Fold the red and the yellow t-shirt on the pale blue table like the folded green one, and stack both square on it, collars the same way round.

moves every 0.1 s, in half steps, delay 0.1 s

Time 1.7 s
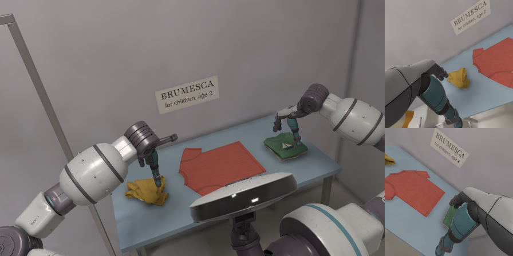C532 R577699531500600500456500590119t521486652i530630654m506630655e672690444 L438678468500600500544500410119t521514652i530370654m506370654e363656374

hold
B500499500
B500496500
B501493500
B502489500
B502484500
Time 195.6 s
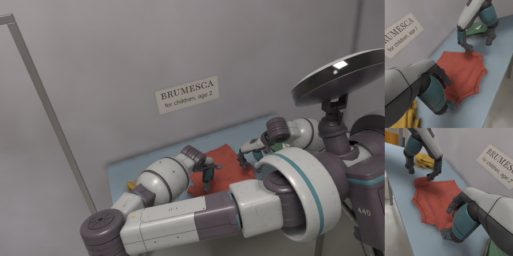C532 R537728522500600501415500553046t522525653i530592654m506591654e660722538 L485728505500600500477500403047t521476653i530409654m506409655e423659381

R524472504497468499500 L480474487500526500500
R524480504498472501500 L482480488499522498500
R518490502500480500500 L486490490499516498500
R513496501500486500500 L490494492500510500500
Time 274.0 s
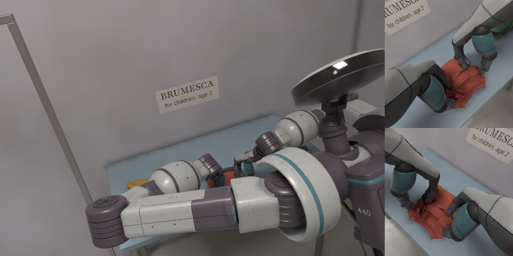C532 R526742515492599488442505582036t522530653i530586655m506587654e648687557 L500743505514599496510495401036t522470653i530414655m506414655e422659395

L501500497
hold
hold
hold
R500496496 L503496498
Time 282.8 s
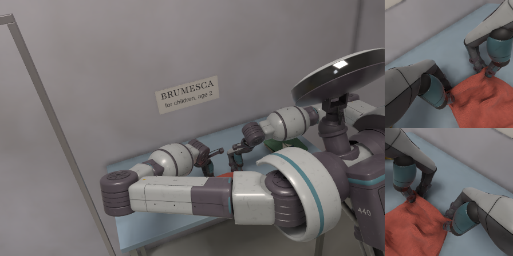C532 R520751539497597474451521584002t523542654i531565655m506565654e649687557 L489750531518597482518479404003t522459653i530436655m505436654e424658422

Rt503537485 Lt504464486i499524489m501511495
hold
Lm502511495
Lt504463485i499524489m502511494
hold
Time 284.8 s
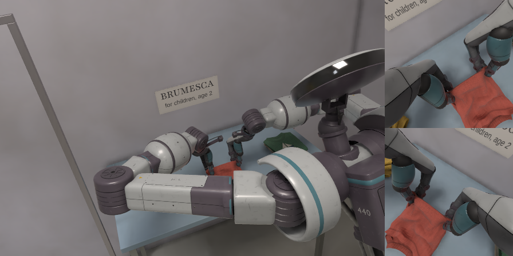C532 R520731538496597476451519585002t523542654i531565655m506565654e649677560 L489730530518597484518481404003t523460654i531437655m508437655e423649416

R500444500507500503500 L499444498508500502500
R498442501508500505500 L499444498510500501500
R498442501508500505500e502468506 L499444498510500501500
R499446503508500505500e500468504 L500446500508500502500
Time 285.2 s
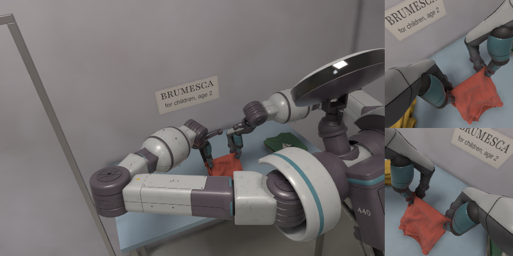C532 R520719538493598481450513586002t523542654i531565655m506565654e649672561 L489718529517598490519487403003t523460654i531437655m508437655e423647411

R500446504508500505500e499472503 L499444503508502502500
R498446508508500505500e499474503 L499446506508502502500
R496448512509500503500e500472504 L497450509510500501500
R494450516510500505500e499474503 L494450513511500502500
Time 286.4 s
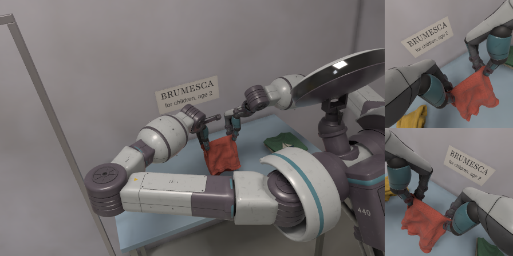C532 R518700544487599492450500586002t523543654i531565656m506565654e649662562 L488699534515599502518500402002t523459654i531436655m508437655e423642408

hold
hold
hold
hold
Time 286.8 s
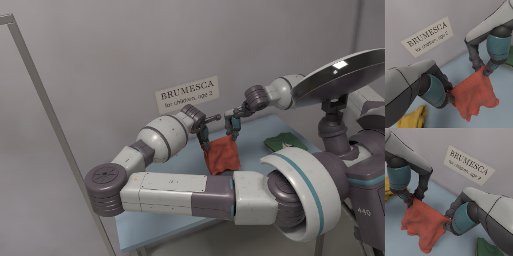C532 R518700544487599492450500586002t523543654i531565656m506565654e649662562 L488699534515599502518500402002t523459654i531436655m508437655e423642408

hold
hold
hold
hold
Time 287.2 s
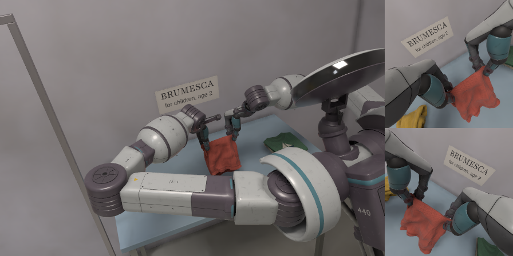C532 R518700544487599492450500586002t523543654i531565656m506565654e649662562 L488699534515599502518500402002t523459654i531436655m508437655e423642408

hold
R502494503501500502500 L500492504503500501500
R505486508 L504486509504500500500
R511474517505500504500 L510474515507500500500e501488509
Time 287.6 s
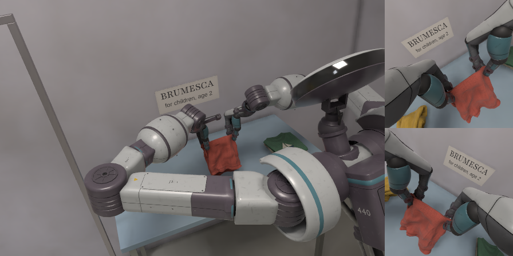C532 R518699544486599493450499587002t523543654i531565656m506565654e650661562 L488698535515599504518501402002t523459654i531436655m508437655e423641408

R516466521508500505500 L515466519508500502500e504482514
R521460525510500505500 L519460526511500502500
R523460528510500505500 L521460529511500502500
R525462531512500507500 L522464531511500502500
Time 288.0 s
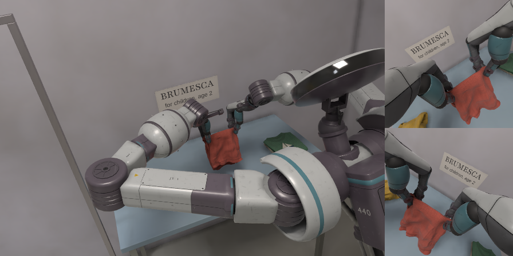C532 R522691550483599499450492586002t523543654i531565656m506565655e655658561 L492690540514598511518508402002t523459654i531436655m508437655e423638412

R526472533512500507500 L523472532511500502500
R529482534510500505500m500488494e542492492 L526484533511500502500
R530490535508500505500e544494491 L527490535511500502500e504496536
R531492537508498505500e552498488 L528494536510500501500e509494537
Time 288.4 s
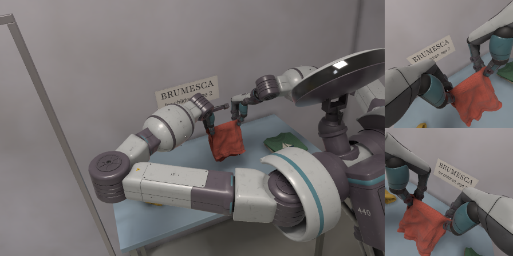C532 R527687557479598506450484585002t523543654i531565656m505565655e664657560 L496686547512598518518515403002t523459654i531436655m508437655e425638419

R532494539508498505500t503537485i498475488 L532492539510500501500
R533494540508500505500 L533494540508500502500
R536496541506500506500 L533496540508500502500
R537494543508500505500i499474488 L534496542508500502500
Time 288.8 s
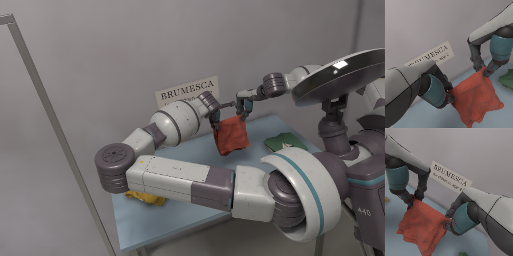C532 R533685565476596510450479584001t522543654i529566656m504565655e674658557 L503685555511597523518521404002t523459654i531436655m508437655e427637428

R537496543508500505500 L536496541509500503500e513498549
R537496543508500505500e552498481 L536496541509500503500e515498550
R540496543508500505500 L537496543510500501500e519502547
R543494544508500505500 L539498542510500501500e521504551
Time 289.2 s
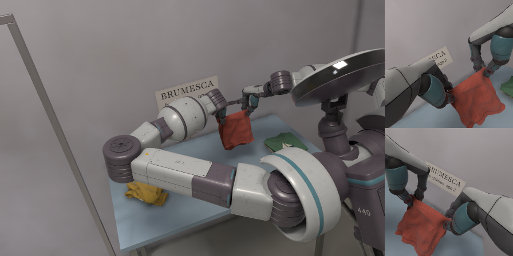C532 R541684574473595515451473583001t522543654i530566656m504565655e684658553 L510684564510595529518527405002t523459654i531436655m508436655e430637438

R542498542508500505500 L539498542508500502500i497525488
R542498542508498505500 L540496541508500502500
R545500540508500505500 L542502539508498502500
R545498540508500505500 L544500538511498502500e522506548
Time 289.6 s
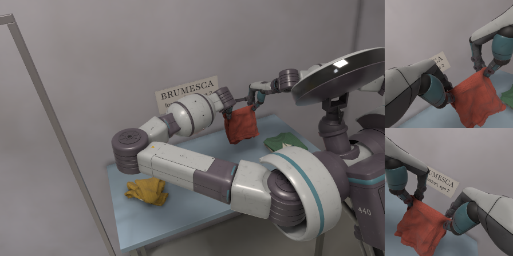C532 R549684583470593520451467581001t522544654i530566656m504565655e695659548 L519684573509594534518532407002t523459654i531436655m508436655e435638449

R546498537508500505500 L543498537511500502500
R546498534508500505500 L543498534508500502500
R548496533508500505500 L545498533508500502500
R550500530508500505500 L547502529508500502500e528510546
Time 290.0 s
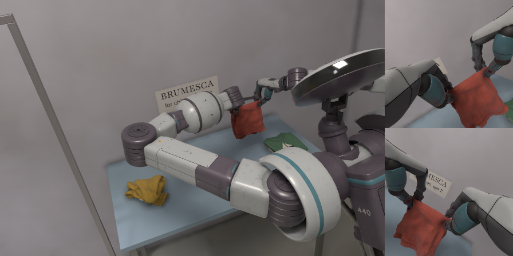C532 R558683590467591525453462579001t522544654i530566656m504565655e704660542 L528683580507592540518538409002t523459654i531436655m508436655e440640459

R551502527508498505500 L546502527510500501500e528508544
R548500523508498505500 L548500523511500502500e526508540
R550500522509500506500 L549500521511500502500e530514543
R550500522509500506500 L549500521511500502500e529516541
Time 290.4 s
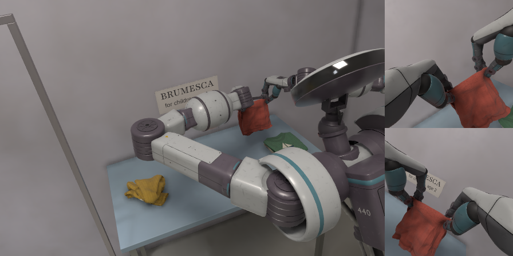C532 R568683596464589529453456577001t522544654i530566656m504565655e713660535 L538683586506589546517544412002t523459654i531435656m508436655e445642468

R552502521509500506500 L547504522511500502500e532516541
R553502523510500505500 L550504522511500502500e531516540
R552502521510500505500 L548502523511500502500e533518540
R552502521509500506500 L550502522511500502500e536514541
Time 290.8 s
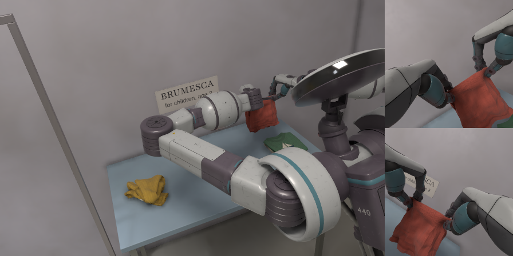C532 R578684601461585535455449573001t522544654i530566656m504565655e722659527 L548683591505585552517551415002t523458654i531435656m508436655e452645476

R552502521509500506500 L549504521511500502500e534514538
R553504523509500506500 L549504521513500501500e536516537
R552504521509500506500 L549506521511500502500e536520537
R548504519508500505500 L546504520511500502500e537516535
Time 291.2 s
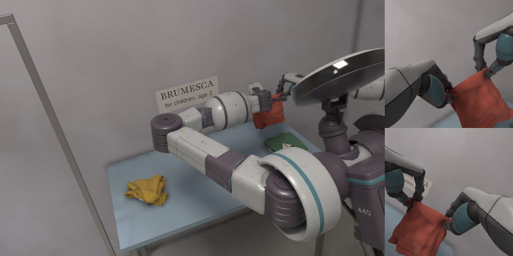C532 R588684605457581540458443570001t523544654i530566656m504565655e730658519 L558684596504581558516557420002t523458654i531435656m508436655e459648484

R542506518508500505500 L542506518508500502500e531516530
R533500514507500503500 L530502514508500502500e523510521
R523504509504500502500 L520504509
R509500503
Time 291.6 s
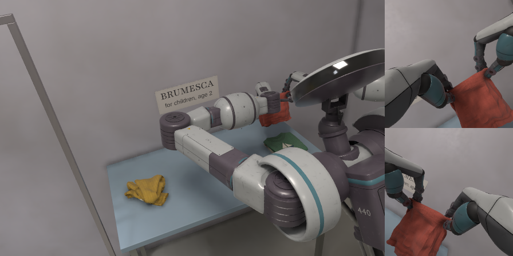C532 R595685608455578543459439568001t523544654i530566656m504565655e733657514 L564685599502578562516561422002t523458654i531435656m508436656e465650489

hold
hold
hold
hold
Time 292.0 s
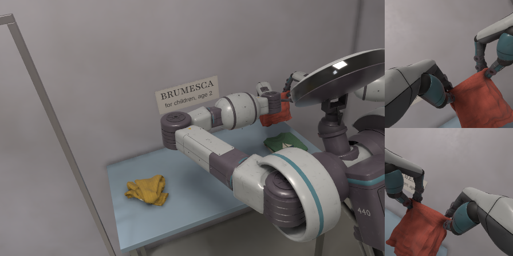C532 R595685609455578544459439568001t523544654i530566656m504565655e734657514 L565685599503578562516561422002t523458654i531435656m508436656e465650489

hold
L500500500
hold
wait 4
R499504503 L498504504
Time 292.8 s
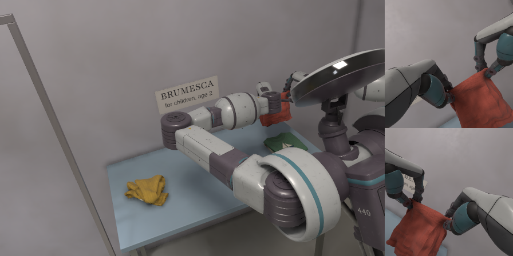C532 R595685609455578544459439568001t523544654i530566656m504565655e734657514 L565685599503578562516561422002t523458654i531435656m508436656e465650489

R498512508503500501500 L495512508503500501500
R494522513 L494522513
R492528517504500502500 L492530517504500500500
R493534519504500502500 L490534518506500501500e500524500
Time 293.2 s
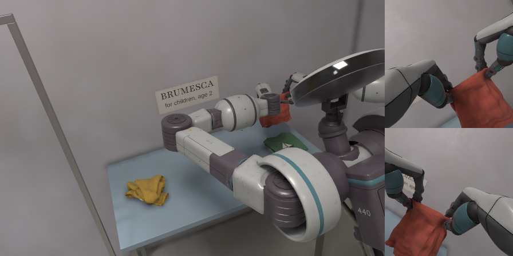C532 R594689611455577545460437567001t523544654i530566656m504565655e732659515 L564688601503577563515562423002t523458654i531435656m508436656e465654489

R495540518504500502500 L491540515506500501500e499528498
R496542512505500504500 L495540510506500501500e503526501
R497542509507500503500 L495544508506500501500e502534499
R498544504507500503500 L498546504508500502500e502536499
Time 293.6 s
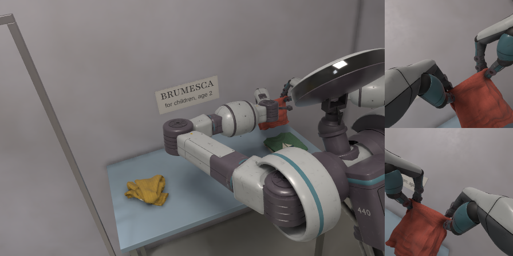C532 R593697614453575547461435565001t523544654i530566656m504565655e731662517 L563697604502575566515565426002t523458654i531435656m508436656e466659490

R500544500507500503500 L497546499508500502500e501538497
R504548495507500503500 L500550493508500502500e500540496
R505546492507500503500 L502544492507500500500e498538494
R506538487505500504500 L506538487507500500500e502534496
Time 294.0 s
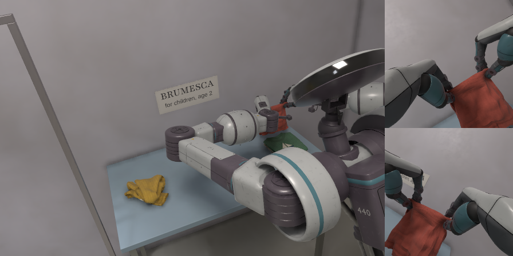C532 R593706613452572550462431562001t523544654i530566656m504565655e731666516 L563706604501571570514569429002t523458654i531435656m508436656e466667489

R507526481505500504500 L507526481506500501500
R512516471504500502500 L511516469504500502500
R516508461504500502500 L514508462504500502500
R517504456 L517506456e497512495
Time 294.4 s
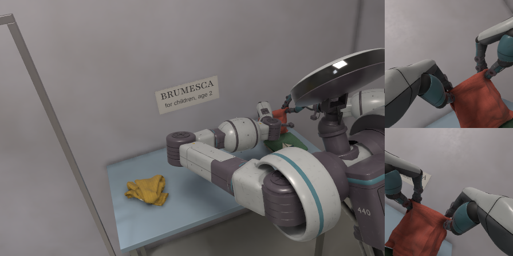C532 R596710608450569553464428560001t523544654i530566656m504565655e733666513 L564710598501569572514571431002t523458654i531435656m508436656e466672488

R517508453503500501500 L519508452504500500500e498510497
R518510455503500501500 L518508455
R516514459 L516514459503500501500
R514516462501498502500 L514516462
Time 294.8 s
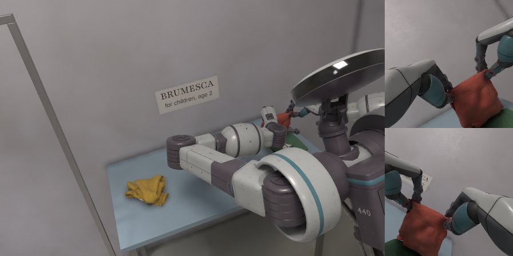C532 R599712599450568554465427559001t523544654i530566656m504565655e737663508 L568711589501568574514573433002t523458654i531435656m508436656e466674487

R513520465 L514520462e501514497
R515524464501500502500 L513524465501500502500e504514500
R513524465 L514524467e504518500
R513528468 L513526468e503522498
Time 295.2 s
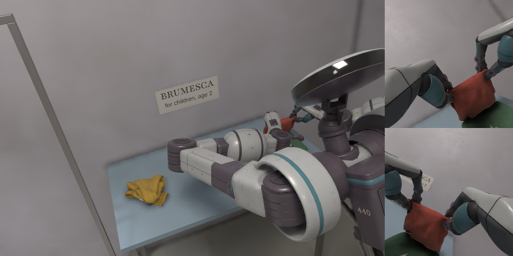C532 R602716592449567554465426558001t523544654i530566656m504565655e739661505 L571716582500567574513574434002t523458654i531435656m508436656e466678487

R510524475 L510524475502500499500e503520498
R508520483502500499500 L507518481
R504514488 L506514487
R503506493 L503506493501500502500
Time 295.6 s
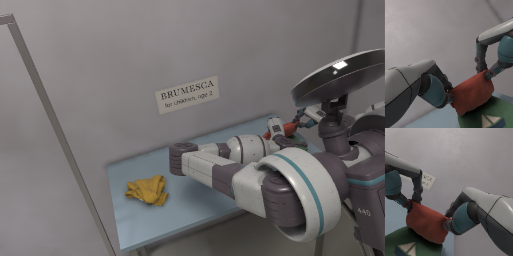C532 R603720588449566555465426557001t523544654i530566656m504565655e740660504 L573720578501566575513574434002t523458654i531435656m508436656e467682486

hold
hold
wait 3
R501504497 L500504496
R503508493 L502510492
